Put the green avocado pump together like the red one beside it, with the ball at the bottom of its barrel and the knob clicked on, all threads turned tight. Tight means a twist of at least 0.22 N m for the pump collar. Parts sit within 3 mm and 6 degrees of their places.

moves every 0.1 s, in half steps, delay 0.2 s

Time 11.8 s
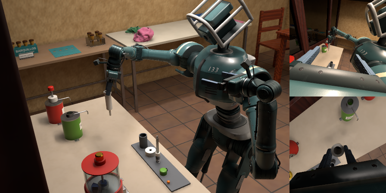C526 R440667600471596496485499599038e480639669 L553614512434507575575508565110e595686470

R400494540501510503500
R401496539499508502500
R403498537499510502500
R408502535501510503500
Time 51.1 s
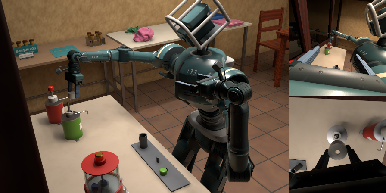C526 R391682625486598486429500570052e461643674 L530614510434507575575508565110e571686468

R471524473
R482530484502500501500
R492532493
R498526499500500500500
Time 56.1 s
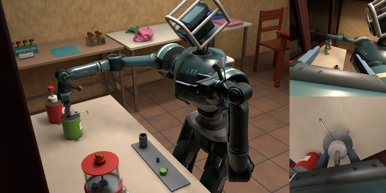C526 R384703618500600501511501401052e450646653 L530614510434507575575508565110e571686468

R498504499499602502500
R498504499500604500500
R498504499500606500500
R498504499500606500500
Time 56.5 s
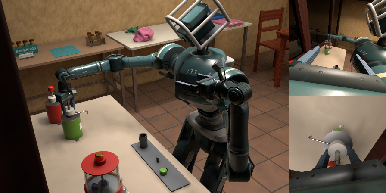C526 R384703619500600501441501419052e450647653 L530614510434507575575508565110e571686468

R498504499500604500500
R496504499500606500500
R496504499500606500500
R496504499500604500500
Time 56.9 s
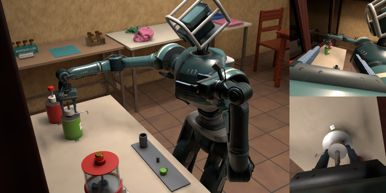C526 R384703619500600501401500485052e451648653 L530614510434507575575508565110e571686468

R496504499500604500500
R496504499500606500500
R494504498500606500500
R494504498500606500500
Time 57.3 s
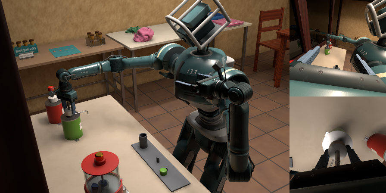C526 R385703619500600501420500560052e451648654 L530614510434507575575508565110e571686468

R494504498500606500500
R494504500500606500500
R494504500500604500500
R494504500500606500500
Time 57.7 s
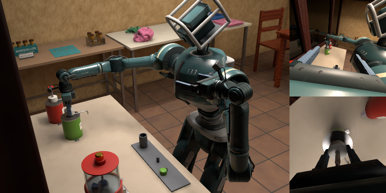C526 R385703618500600501487499599052e451649654 L530614510434507575575508565110e571686468

R494504500500606500500
R493504502500604500500
R495504503500606500500
R495504503500606500500
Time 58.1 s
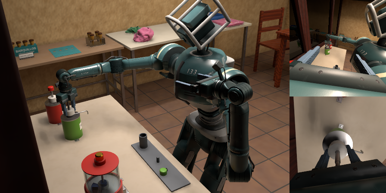C526 R385703618500600501562499579052e451650653 L530614510434507575575508565110e571686468

R495504503500606500500
R495504503500606500500
R497504503500606500500
R497504503500604500500
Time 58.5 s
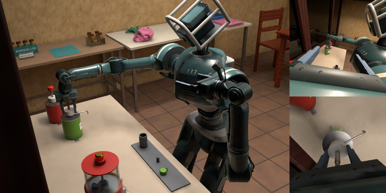C526 R384703618500600501599500511052e451651652 L530614510434507575575508565110e571686468

R497504503500592500500
R497504503500574500500
R499504504500544500500
R499502502500516500500
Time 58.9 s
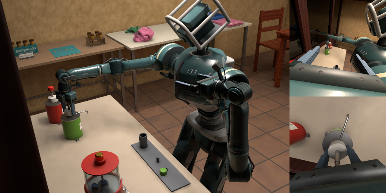C526 R384703618500600501582500443052e451652652 L530614510434507575575508565110e571686468

hold
hold
R499504502500502500511
hold
R499502502500500500500
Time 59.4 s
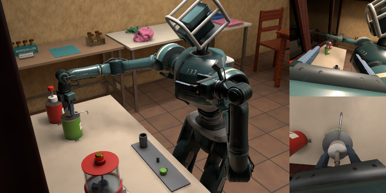C526 R384703618500600501574501433052e451652652 L530614510434507575575508565110e571686468

hold
R500498500500482500500
R500500500500454500500
R500500500500428500500
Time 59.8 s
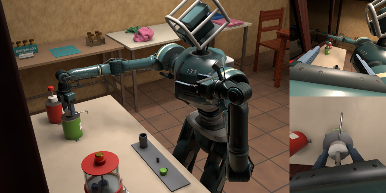C526 R384704618500600501574501432063e451652652 L530614510434507575575508565110e571686468

R500500500500408500500
R500500500500398500500
R500500500500396500500
R498498499500396500500
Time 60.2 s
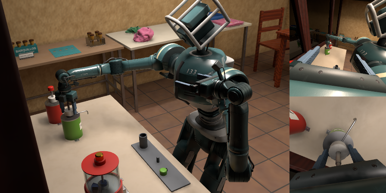C526 R384704618500600501597500477063e451652652 L530614510434507575575508565110e571685468

R500498500500396500500
R500500500500396500500
R500500500500396500500
R500500500500396500500
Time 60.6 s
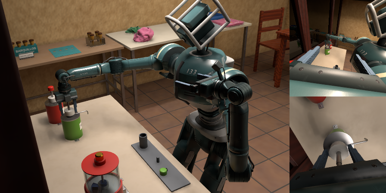C526 R384704618500600501584499554063e451650652 L530614510434507575575508565110e571685468

R500500500500396500500
R500500500500396500500
R500500500500396500500
R500500500500396500500
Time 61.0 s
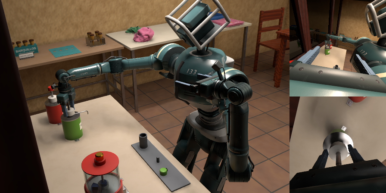C526 R384704618500600501520499598063e451650652 L530614510434507575575508565110e571686468

R500500500500396500500
R499500502500396500500
R499500502500396500500
R500498500500396500500
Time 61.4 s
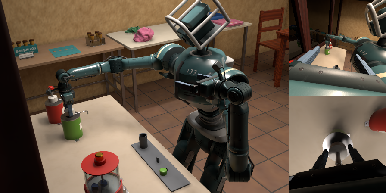C526 R384704618500600501444499583063e451649653 L530614510434507575575508565110e571686468

R501498498500396500500
R500500500500396500500
R500500500501396498500
R500500500501398498500
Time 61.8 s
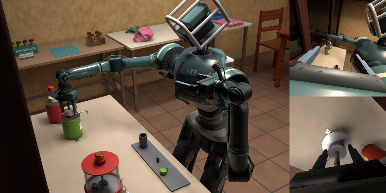C526 R384703618499600501401499517063e451648653 L530614510434507575575508565110e571686468

R500500500500398500500
R500500500500402500500
R500500500500416500500
R500500500500442500500
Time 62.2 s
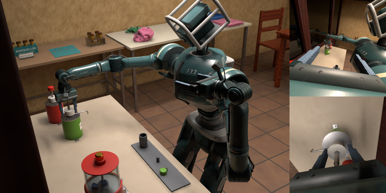C526 R384703618500600501419501442063e450648653 L530614510434507575575508565110e571686468

R500500500500474500500
hold
R500500500500500500500
R500500500500500500485
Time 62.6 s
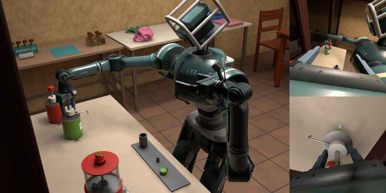C526 R384703618500600501452501412063e450647653 L530614510434507575575508565110e571686468

hold
hold
hold
hold
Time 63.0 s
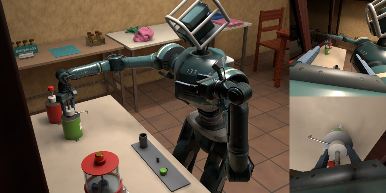C526 R384703619500600501452501412053e450647653 L530614510434507575575508565110e571686468

R500500500500500500494
R500500500500516500500
R500500500500546500500
R500500500500574500500
R499500497500592500500
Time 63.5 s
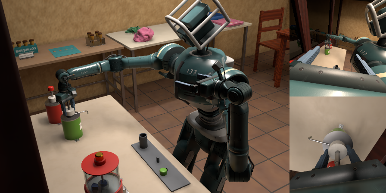C526 R384703619500600501444501417053e451647653 L530614510434507575575508565110e571686468

R499500497500602500500
R499500497500604500500
R499500497500604500500
R497500497499606502500
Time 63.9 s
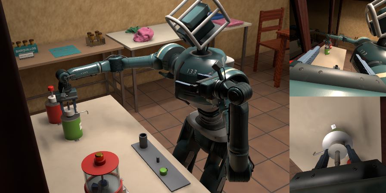C526 R384704619500600501403501474053e451648653 L530614510434507575575508565110e571686468

R496500499499606502500
R496500499500604500500
R494500498500604500500
R494500498499606502500
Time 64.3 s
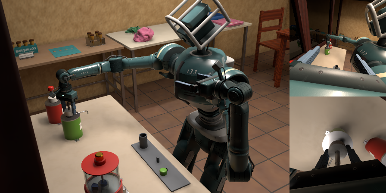C526 R385704619500600501414500552053e451649653 L530614510434507575575508565110e571686468

R494500498499606502500
R494500500499604502500
R494500500501604503500
R494500500501604503500
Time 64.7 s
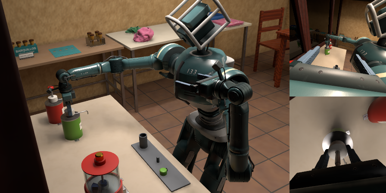C526 R385704618501600501478499598053e451649653 L530614510434507575575508565110e571686468

R493500502502604501500
R493500502502606501500
R495500503502606501500
R495500503502604501500
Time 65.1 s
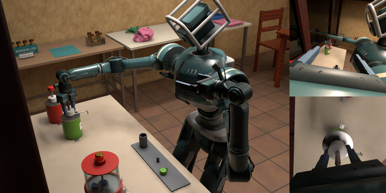C526 R385704618501600500546499589053e451650653 L530614510434507575575508565110e571686468

R494500504502606501500
R494500504502606501500
R496500505502604501500
R496502505501604498500
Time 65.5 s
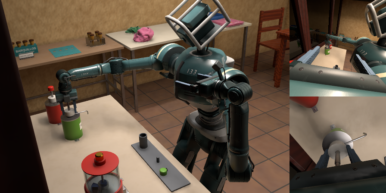C526 R384704618500600500598500519053e451651653 L530614510434507575575508565110e571686468

R497502503501598498500
R499500504501586498500
R499500504500560500500
R499500504500528500500
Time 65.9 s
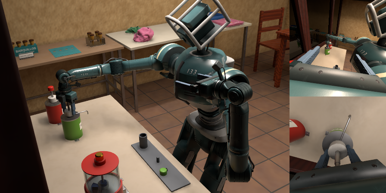C526 R384704618500600501584501446053e451652652 L530614510434507575575508565110e571685468

hold
hold
R499500504501500498510
hold
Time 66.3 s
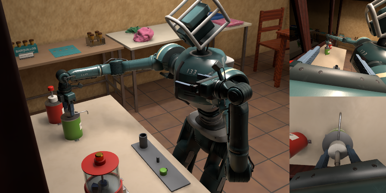C526 R384704618500600501572501431053e451653652 L530614510434507575575508565110e571686468

R500500500500498500500
hold
R502502501500494500500
R500502500500468500500
